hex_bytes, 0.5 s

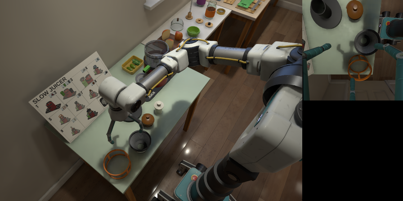R -126 808 396, 0 100 0, 40 0 -92, 136, tips 0 -75 200, 64 37 200, -65 37 200. Base. Camera 990, 0 82 57, 100 0 0

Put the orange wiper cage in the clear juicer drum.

511B45A91800800800379800800800800800800800800800800800800
